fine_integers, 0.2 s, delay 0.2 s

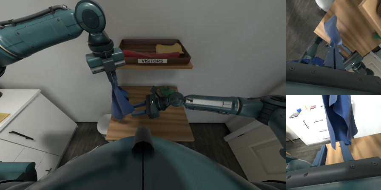R 373 43 188, 0 92 -40, 100 0 -1, 36. L 403 117 343, -1 -4 -100, 46 -89 3, 2. Base. Head 0 48. Camera 108 0 596, 67 0 -74, 0 -100 0
37295,4326,18758,-15116,-15020,-9778,3650,40300,11664,34324,30205,7330,-305,216,0,0,0,11,8375

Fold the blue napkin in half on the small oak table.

37296,4909,18528,-15128,-15034,-9799,3350,40273,11670,34312,30204,7320,-308,318,-18,-15,-1,34,8361
